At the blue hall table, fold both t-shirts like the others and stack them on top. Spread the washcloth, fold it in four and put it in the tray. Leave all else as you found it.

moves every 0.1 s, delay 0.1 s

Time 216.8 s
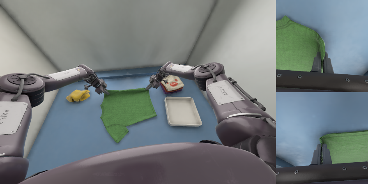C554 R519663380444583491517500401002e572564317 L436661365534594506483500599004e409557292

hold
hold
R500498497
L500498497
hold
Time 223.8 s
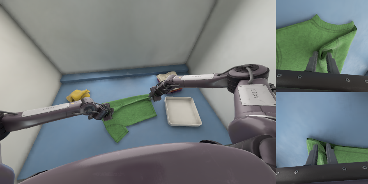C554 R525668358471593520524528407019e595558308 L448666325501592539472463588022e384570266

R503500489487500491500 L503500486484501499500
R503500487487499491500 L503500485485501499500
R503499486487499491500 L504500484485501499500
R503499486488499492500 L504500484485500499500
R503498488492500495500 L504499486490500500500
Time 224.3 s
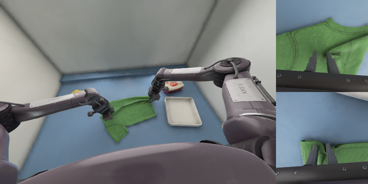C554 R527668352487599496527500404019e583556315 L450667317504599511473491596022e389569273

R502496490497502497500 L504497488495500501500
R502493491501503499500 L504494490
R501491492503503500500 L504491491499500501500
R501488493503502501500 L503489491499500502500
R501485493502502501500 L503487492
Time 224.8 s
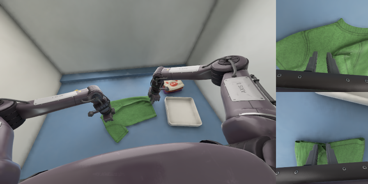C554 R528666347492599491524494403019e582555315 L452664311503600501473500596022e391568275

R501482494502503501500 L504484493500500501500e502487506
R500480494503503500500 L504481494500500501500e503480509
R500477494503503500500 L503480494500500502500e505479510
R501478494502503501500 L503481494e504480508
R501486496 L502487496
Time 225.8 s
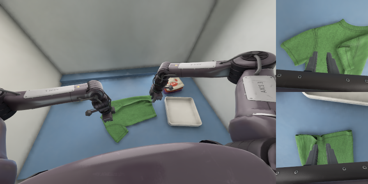C554 R528653344490599498517500402019e592549311 L454653307500600500472500596022e392558279

hold
L501499499
R500499500
hold
hold
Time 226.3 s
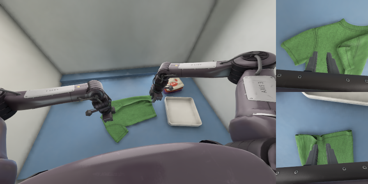C554 R528653344490599498517500402019e592549311 L455652307500600500472500596022e392558279

hold
R500499497500508499514 L501500496500501500513
R500499495499516498500 L502500494e504494504
R501499493499518498500 L503500493e505493505
R501499494499518498500 L503499493e504493504
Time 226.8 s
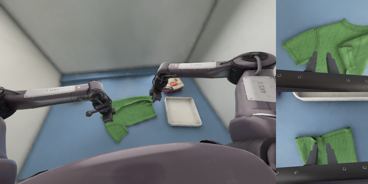C554 R528652343491600499502499400021e592549311 L455653306500600500473500596022e392557280

R501500494499519498500 L502499492e501497501
R500499494499519498500 L502499493
R500499494500519498500 L502501493
R501499494500518498500 L502500493
R501500494499518498500 L503500493
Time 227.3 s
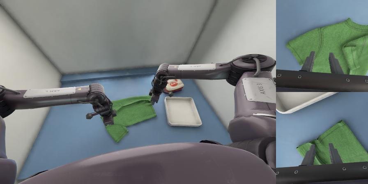C554 R529652340495600500467499406033e592551310 L457653303500600500473500596035e393555280

R501499494499518498500 L503500493
R501499494499519498500e495500503 L503500493
R500499494500519498500 L502500493
R500499494500518498500 L502500494
R501500494499518498500 L502501494
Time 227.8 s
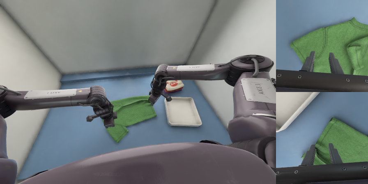C554 R529652337499600500436499423033e592552311 L458653299500600500473500596035e393556280

R501500494499518499500 L503501493
R501500494500519500500 L503500493
R501500494500519500500 L503500493
R500500494500518500500 L503501493
R500500494500518500500 L503501493
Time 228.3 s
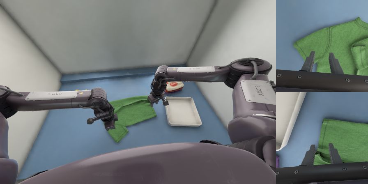C554 R529653334500600499413499450033e592554310 L460654296500600500473500596035e393557281

R500501494500518500500 L503501494
R500501494500519500500 L503501494
R501501494500519500500 L503502493
R501501494500518500500 L503502493
R501501494500518500500 L503502493
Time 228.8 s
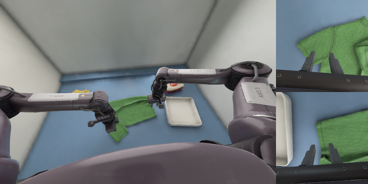C554 R530654332499600499401499484033e594556309 L461655293500600500473500596035e394558281

R500501494500518500500 L503502494
R500502494500519499500e499500501 L503502494
R500502494500519499500e499500501 L503502493
R500502495500518500500 L503502493
R500502494500518500500 L503502494
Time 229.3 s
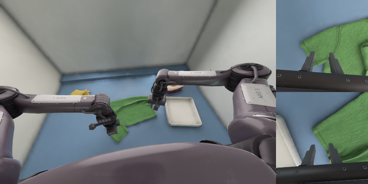C554 R530655329500600499402500520033e595558308 L463656290500600500473500596035e395560282

R500502494500518500500 L503502494
R501502495500519500500 L502502493
R501503495500519500500 L502503493
R500503495501518500500 L503503494
R500504495500518500500 L503503494
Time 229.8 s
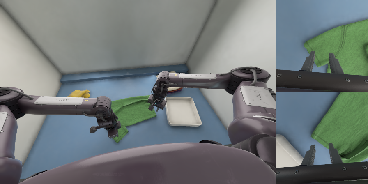C554 R530656327499600500415500553033e596560307 L465658287500600500473500596035e396562283

R500504494500519500500 L502503494
R500504495500519500500 L502504494
R500505495500518500500 L502504493
R500505495500518500500 L503504493
R500505495500519500500 L503504494
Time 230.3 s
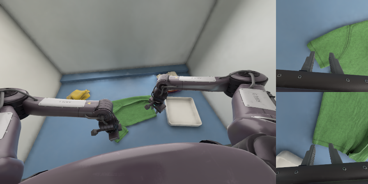C554 R531659324499600500439500579033e597563306 L466660284500600500473500596035e398564283

R500505494500519500500 L502504494
R500505495500518500500 L502504494e505500503
R500505495500517500500e498502501 L502504494e506500503
R500503497501511500500 Le501502500
L500501498
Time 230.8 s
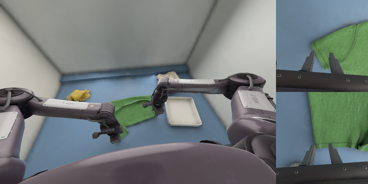C554 R531662322499600500468500595033e597566305 L467662282500600500473500596035e400565285

L500500499
hold
R500501499 L500500499
R500507499 L498506498
R499513500499500499500 L497513498
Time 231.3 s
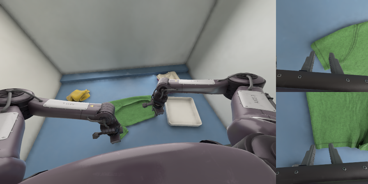C554 R531663322499600501469499595033e597566305 L468663282500600500473500596035e399565284

R499515500 L496515498
R499514500 L496514498
R499508499500499500500 L497509498
hold
hold
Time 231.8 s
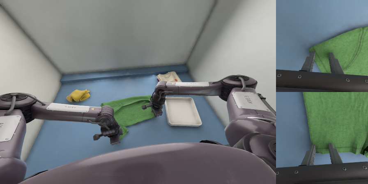C554 R530669322500600499469501595033e595569306 L466670281500600500473500596035e399569282

R501500499
hold
R500501499 L500500499
R500501499 L500501499
R500502499
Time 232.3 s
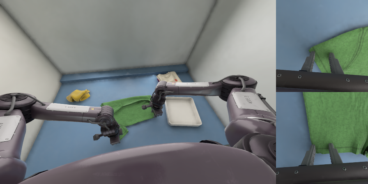C554 R530670323500600499469501595033e595569306 L466670281500600500473500596035e399569282

R500502499
R500502499 L500500499
R500502499 L500501499
hold
R500502499 L500501499
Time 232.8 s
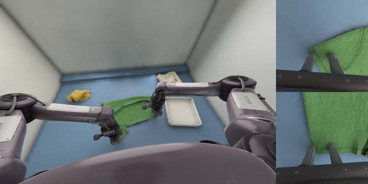C553 R530671323500600500468500595033e595570306 L466670281500600500473500596035e399569283

hold
hold
L500500499
hold
hold
R500502499500500500497 L500501499500500500497
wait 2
R500502498499500500497 L500501499500500500496
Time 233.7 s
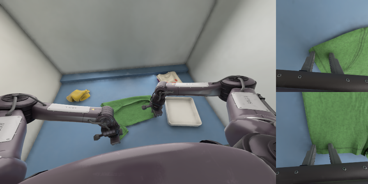C553 R530671323500600500468500595031e595570306 L466671281500600500473500596035e399570283

hold
R500502498500500500497 L500501499500500500497
hold
R500502498499501500497 L500501499500500500497
hold
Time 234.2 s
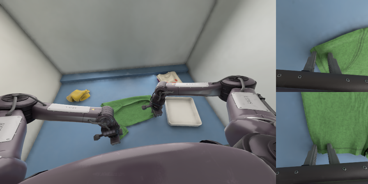C553 R530671323500600500468500595022e595570306 L466671281500600500473500596026e399570283

R501502498500500499497 L499502499500500500497
hold
R501502498499500500497 L500501499500500501497
R501502498499500500500
R501502498500500500497 L500501500500500500497
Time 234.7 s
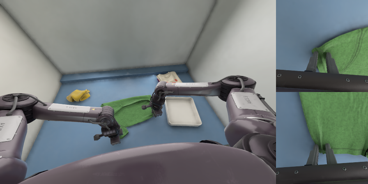C553 R530671323500600500469500595017e595570306 L466671281499600500473500596020e399570283

hold
R500502498499500500497 L499501499500500500497
hold
R500502498500500500497 L500502499500500500497
hold
